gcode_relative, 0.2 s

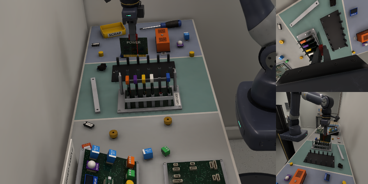R 526 -190 214, 0 -1 -100, -4 -100 1, 11. Base. Camera 379 1044 865, 10 -80 -59, -100 -7 -7

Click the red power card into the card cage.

G91 G1 X-17.2 Y17.6 Z-0.7 A-0.1 B-0.2 C21.3 S0.0
